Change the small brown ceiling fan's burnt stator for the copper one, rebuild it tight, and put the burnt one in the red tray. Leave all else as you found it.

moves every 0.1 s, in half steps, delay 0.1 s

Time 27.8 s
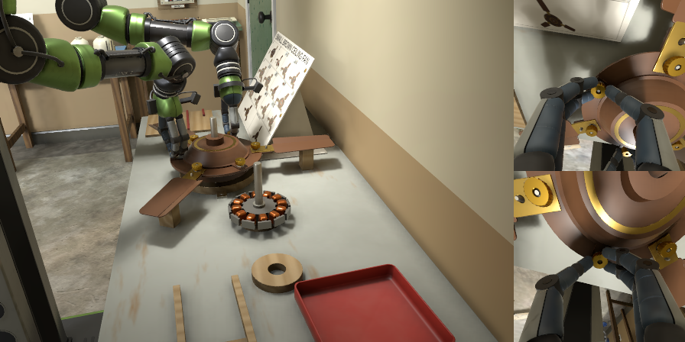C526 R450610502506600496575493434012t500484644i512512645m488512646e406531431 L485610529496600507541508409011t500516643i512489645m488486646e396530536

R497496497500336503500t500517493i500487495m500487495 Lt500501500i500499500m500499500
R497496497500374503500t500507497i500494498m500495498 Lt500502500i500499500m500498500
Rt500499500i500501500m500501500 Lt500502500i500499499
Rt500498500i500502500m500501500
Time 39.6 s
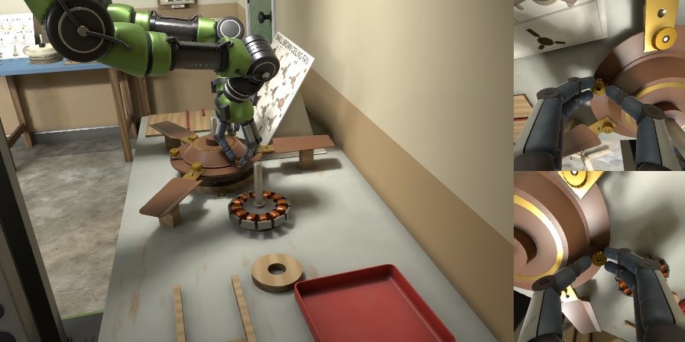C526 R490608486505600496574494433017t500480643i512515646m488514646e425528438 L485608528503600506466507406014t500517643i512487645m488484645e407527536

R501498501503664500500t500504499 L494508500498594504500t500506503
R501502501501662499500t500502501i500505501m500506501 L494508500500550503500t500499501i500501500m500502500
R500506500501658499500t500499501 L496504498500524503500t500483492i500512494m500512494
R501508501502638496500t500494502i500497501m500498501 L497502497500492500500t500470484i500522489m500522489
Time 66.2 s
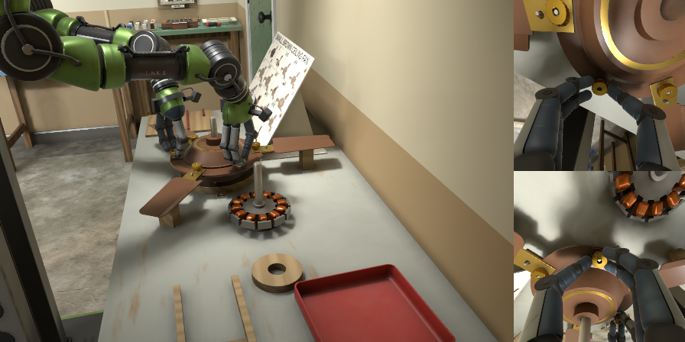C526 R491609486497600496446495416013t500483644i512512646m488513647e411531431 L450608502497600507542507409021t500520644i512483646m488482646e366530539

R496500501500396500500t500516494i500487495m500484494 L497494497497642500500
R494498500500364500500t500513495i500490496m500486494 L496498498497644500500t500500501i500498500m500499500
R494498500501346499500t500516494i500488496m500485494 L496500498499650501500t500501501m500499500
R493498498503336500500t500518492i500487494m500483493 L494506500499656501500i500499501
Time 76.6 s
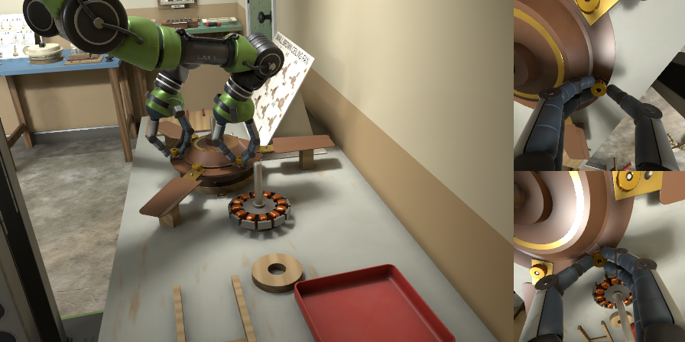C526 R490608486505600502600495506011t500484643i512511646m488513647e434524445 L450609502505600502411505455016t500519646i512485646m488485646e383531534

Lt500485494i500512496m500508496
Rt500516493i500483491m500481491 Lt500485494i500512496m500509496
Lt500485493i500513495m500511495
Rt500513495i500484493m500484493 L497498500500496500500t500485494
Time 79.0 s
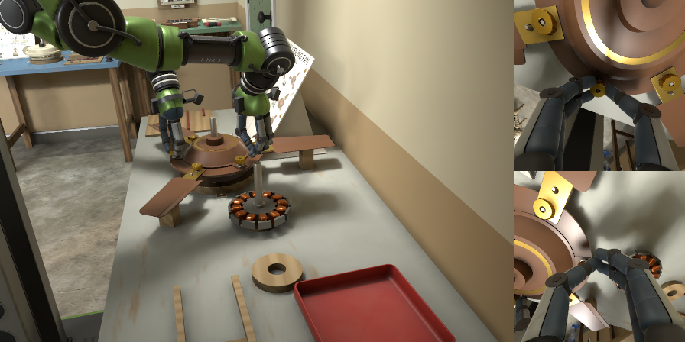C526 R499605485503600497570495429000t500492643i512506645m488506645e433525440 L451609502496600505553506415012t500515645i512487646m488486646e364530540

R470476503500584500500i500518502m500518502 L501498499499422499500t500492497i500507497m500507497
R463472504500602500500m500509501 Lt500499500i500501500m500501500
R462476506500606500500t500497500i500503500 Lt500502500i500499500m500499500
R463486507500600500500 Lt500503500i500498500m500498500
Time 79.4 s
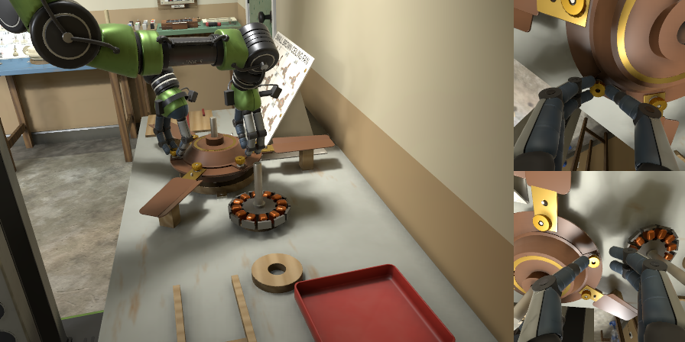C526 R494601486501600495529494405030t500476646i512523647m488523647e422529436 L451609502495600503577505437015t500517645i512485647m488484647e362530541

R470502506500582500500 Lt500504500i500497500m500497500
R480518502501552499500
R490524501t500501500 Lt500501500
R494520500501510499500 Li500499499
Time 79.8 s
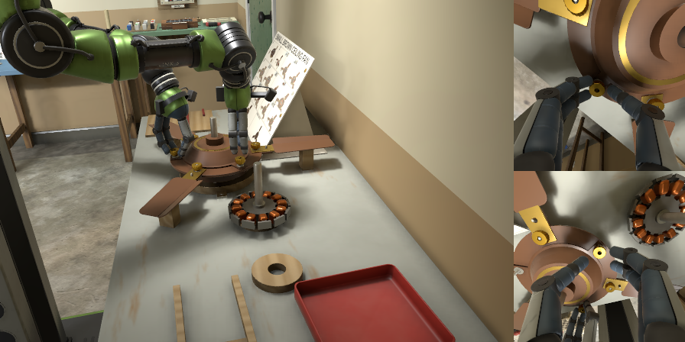C526 R491602486500600495494495400030t500476645i512523647m488523647e415531433 L451609502496600503578505438021t500520645i512482647m488481647e362530541

R497510500
hold
hold
Li500501500
hold
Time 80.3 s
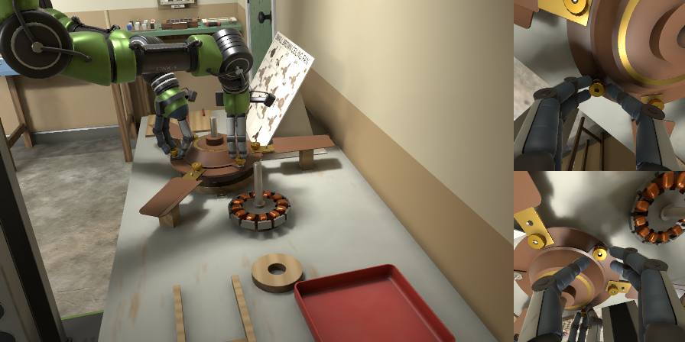C526 R491604486500600495493495400029t500477645i512523647m488523647e414531433 L451609502496600503578505438021t500520645i512482646m488481647e362530541

hold
hold
R500500500
hold
hold
R499498501
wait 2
R497502500500496500500i500499500m500499500 L496496498500538500500
R497508500500494500500 L496492498500574500500
R497520500500492500500 L496488498500608500500i500499501
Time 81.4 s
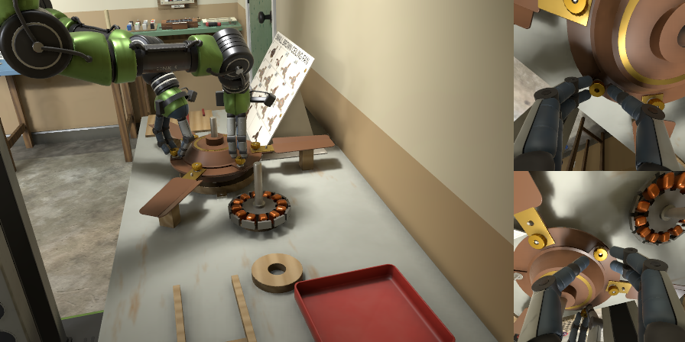C526 R491604487500600495494495400029t500477645i512523647m488522647e415531433 L451609502496600504573506432021t500520645i512482646m488481647e363530541

R499530499t500502500i500497500m500497500 L497488497500624500500t500501500i500498500m500499499
R499528499t500505500i500495500m500495500 L497490497499632499500i500498500m500499500
R499520499500500500500i500495500m500495500 L499492496499636499500
R499510499500502500500t500505500i500494500m500495500 L497496497497636500500
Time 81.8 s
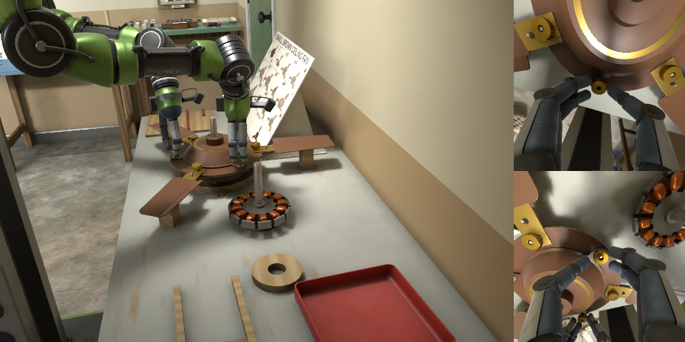C526 R491608487500600495497495400022t500480645i512519647m488519647e416530434 L451607502499600506518506402023t500521645i512480646m488480646e368531538

R497504500500504500500t500505500i500494500m500495500 L496498498499636501500t500501500m500499500
R497500500500506500500t500505500i500497500m500500499 L494504500499636501500
R497500500500506500500t500502499i500497499m500497499 L496508501500634503500t500499500i500502500m500502500
R497498500t500510496i500491497m500491497 L496508501500606503500t500496500i500504500m500505500
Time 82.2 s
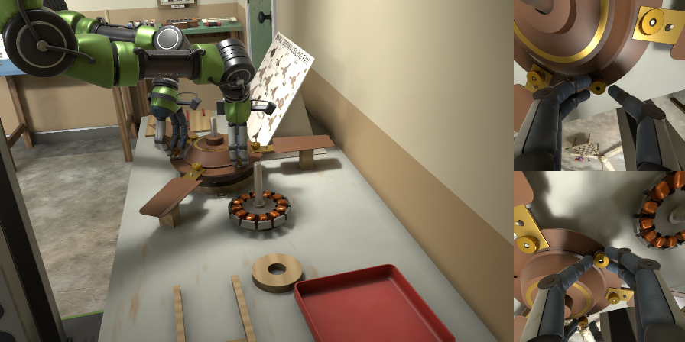C526 R491609487500600495495495400015t500484646i512516647m488517647e416530434 L450608501504600505448506415024t500521645i512480646m488480647e377531535

R497494500500500500500t500515493i500486494m500485495 L497506500500568503500i500504500
R496492498500464500500t500515493 L497504500500534503500t500496500i500504500m500505500
R494494500500416500500t500516493i500486495m500486495 L497502500500516500500t500496500i500504500m500499500
R493494498500374500500t500518491i500485494m500485494 Lt500501500i500504500m500499500
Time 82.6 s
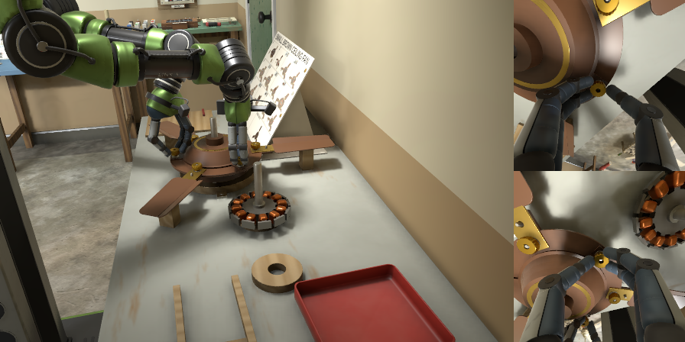C526 R491609486500600495501495400012t500485645i512514646m488515646e417530434 L450609502504600503420505440016t500517645i512484646m488483647e381532534

R493494498500350500500t500521490i500483493m500483493 Lt500499500i500501500m500503499
R494496497501342501500t500521489i500483492m500482492 Lt500490496i500507497m500510497
R496496498501342501500t500521490 Lt500486494i500510496m500512496
R496496498501378504500 L499500499t500486494i500511496m500512496
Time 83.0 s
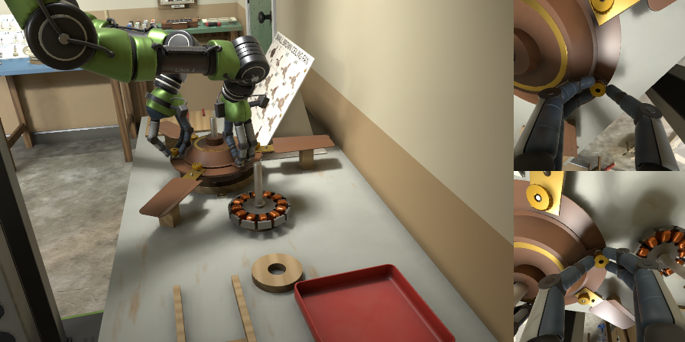C526 R490609486505600496570494429011t500486644i512513646m488515646e427527439 L450609502505600503419505442013t500516645i512486646m488485646e381532534

R496496498500424503500 Lt500485494i500511496
hold
Lt500486494
hold
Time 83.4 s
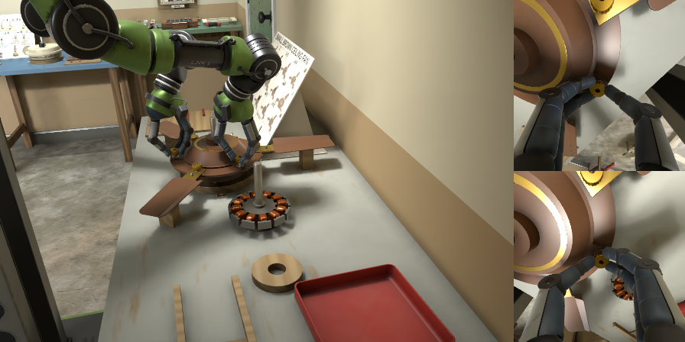C526 R490608486505600498594495465011t500486644i512513646m488515646e431526442 L450609502505600503419506442012t500515644i512486646m488485646e381532534

hold
R499484499 L499496499
R501470499500504500500 L499492499500494500500
R513462499500526500500 L499492499500458500500
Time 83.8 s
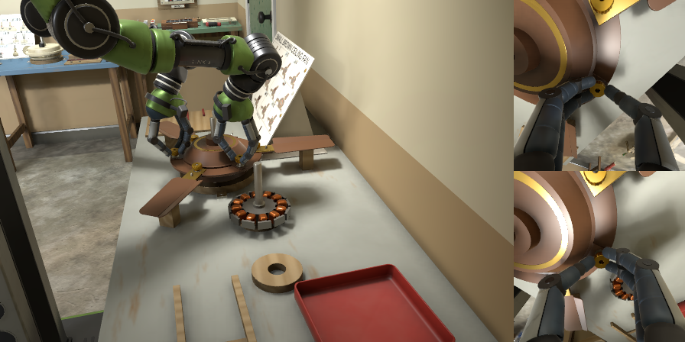C526 R490607486505600498594495466011t500486644i512513646m488515646e431526442 L450609502505600503419506442012t500515644i512486646m488485646e381532534

R527464497500552500500 L500494497500418500500t500484493i500513494m500514494
R544484497500584500500 L501494499500382500500t500482492i500515494m500516494
R555506495500608500500 L501494499500366500500t500480491i500516493m500518493
R564528495501622499500 L501494499499360499500t500480490
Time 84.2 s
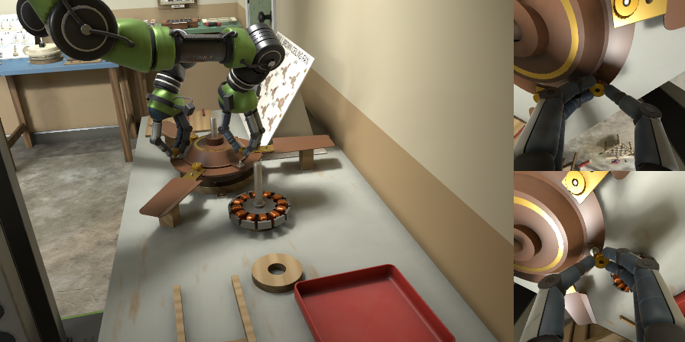C526 R495603486504600496581495441011t500486644i512513646m488515646e431526440 L450609501503600505449506414012t500515644i512487646m488485647e375531536

R567544496501628499500 L501494499499358499500
R567556496501630499500 L500494500499358499500m500517492
R564568495501628499500 L500494500499364499500
R557578497501610499500 L499494499497398497500
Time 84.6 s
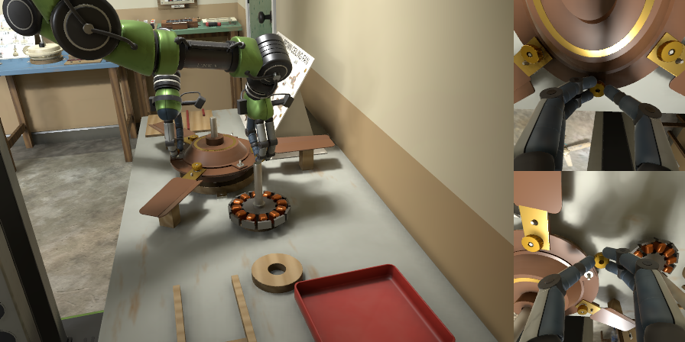C526 R505610485500600494526494404011t500486644i512513646m488515646e434525440 L451609502498600506521507402011t500515644i512488646m488485647e366531538

R544586497500586497500
R527578497500554497500
R513564496
R503540497 L499500499
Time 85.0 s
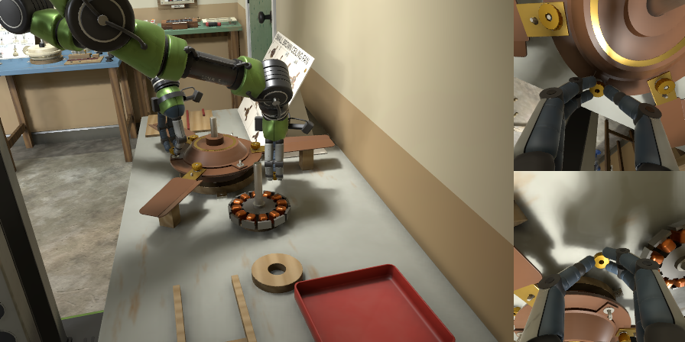C526 R512622485498600495482494402011t500486644i512513646m488515646e441522443 L451608501497600504553505416011t500514643i512487646m488485647e363530540

Lt500487495i500510496m500515494
Lt500488496m500514494
R497502500
Lt500486495m500515494
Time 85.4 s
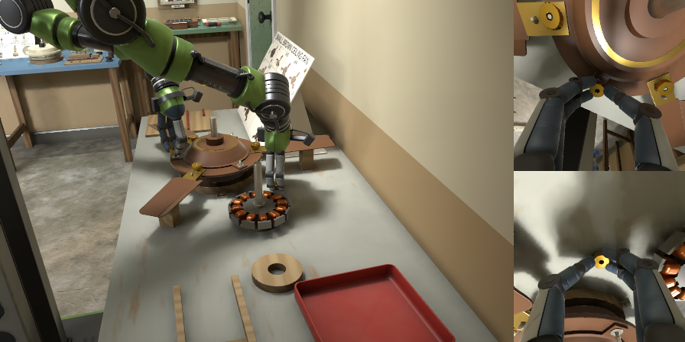C526 R512626485499600495479495402011t500486644i512513646m488515646e443521443 L451608501497600504554505416012t500515644i512487646m488485647e363530540

Lt500484493i500512495m500516493
Lt500485494i500511495m500515494
Rt500515493i500488495m500485494 L499496499t500485493i500512495
R499500499t500505498i500496498m500495498 L496484498t500482492i500513494m500517493
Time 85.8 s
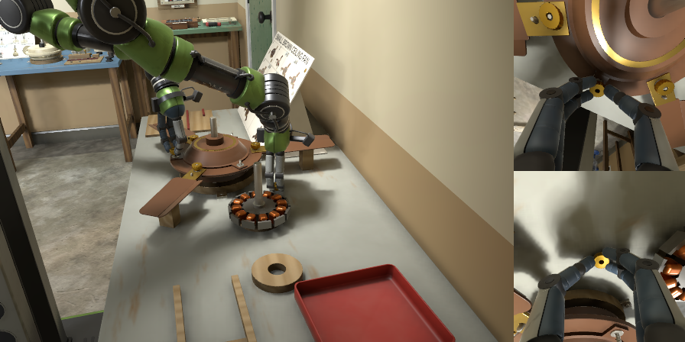C526 R512627485499600495479495402011t500486644i512513646m488515646e443521443 L451608501497600504553505416011t500515644i512487646m488485646e363530540

Rt500499500i500501500m500501500 L492470497i500514494m500518492
Rt500498500i500502500m500502500 L466466493
Rt500497500i500503500m500503500 L437478488
Rt500497500i500504500m500504500 L418520486500502500500
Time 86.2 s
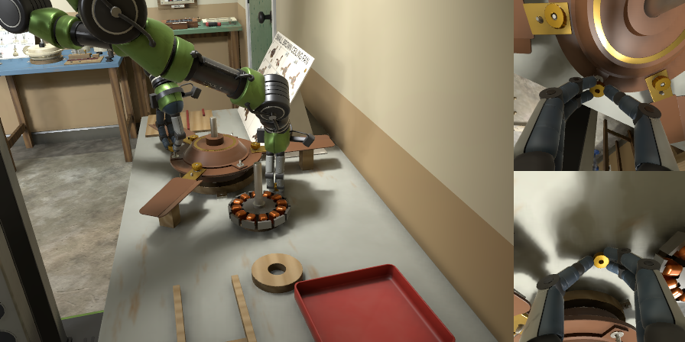C526 R512627485499600495479495402016t500483645i512515646m488517647e443521443 L449604501497600504553505416011t500514644i512488646m488485646e360529542

R497494500t500495500i500506500m500505500 L414564484
R497484500m500503500 L427600486
R499470501t500496501i500505500m500503500 L444616489
R498442504501498499500t500489501i500512500m500511500 L465604494t500479490i500516493m500520491
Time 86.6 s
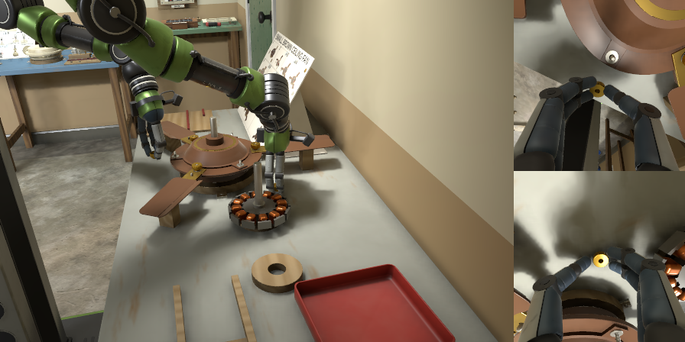C526 R512626485499600495479495402026t500478645i512521646m488522647e442521443 L437613499497600505553505415011t500514644i512488646m488485646e356528546

R494416508503498500500t500489501 L480580496500500500500t500483492i500513494m500516493
R491394514504496499500 L490550498t500494498i500504498m500506498
R488382519504496499500 Lt500501500i500499500m500499500
R486378524506494500500 Lt500502500i500498500m500498500
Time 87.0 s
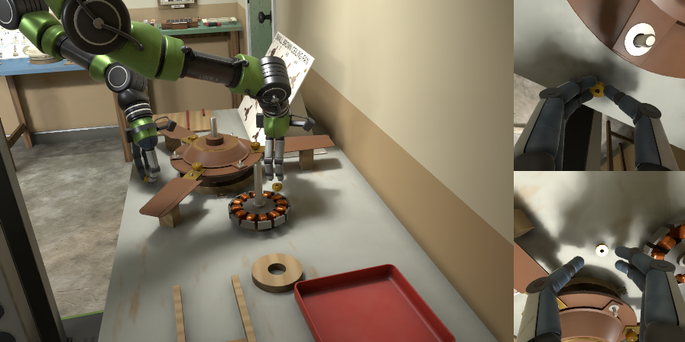C526 R512613486500600496480496402047t500468646i512532646m488532647e433525440 L434626498497600505553505415012t500515644i512487646m488484647e358529546

R486384524506494500500 Lt500503500i500497500m500497500
R489404521506494500500 Lt500504500i500496500m500497500
R492430515 L500496500m500497500
R494458508 L500484500i500497500
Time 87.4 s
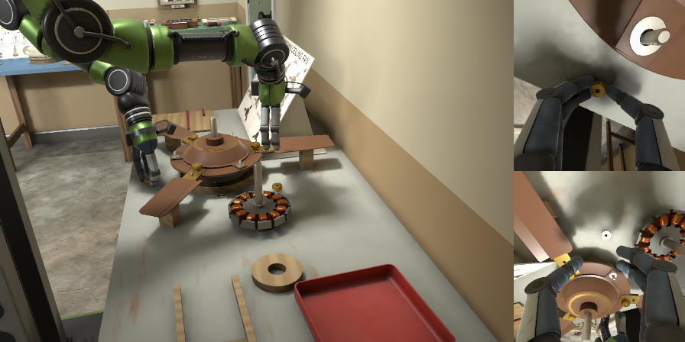C526 R510597490500600499483499401048t500467646i512532646m488532647e429527438 L434627498497600504553505415020t500519644i512483646m488481647e359529545

R496478504501498501500 L501466499500502500500t500504501i500495501m500496500
L511438500500504500500t500513501i500486501m500488500
L527412502500508500500t500515501i500485501m500486500
R499498499 L552400509500516500500
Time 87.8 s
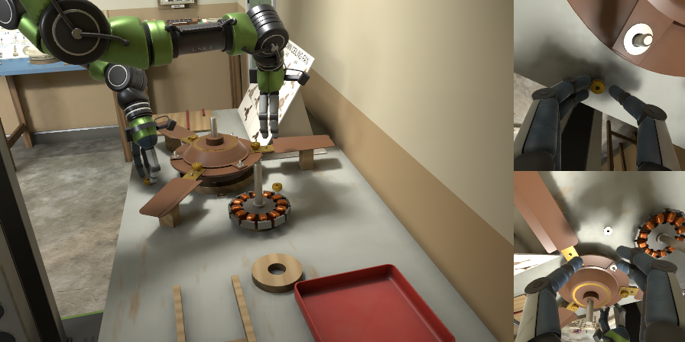C526 R510593491500600500484500401048t500467646i512532646m488532647e429527438 L435621498497600504552505415037t500528645i512474647m488473647e357528546

L576400514500522500500
L594404516500526500500
L603408517500530500500
L607408518500530500500
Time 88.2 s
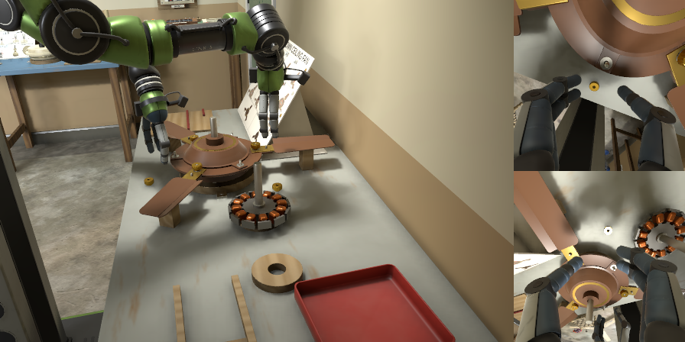C526 R510593491500600500485500401048t500467646i512532646m488532647e429527438 L446606500498600504542505409053t500536646i512466647m488465647e362530540

L607408518500530500500
L605408520500530500500
L603414517500530500500
L594448516499526499500
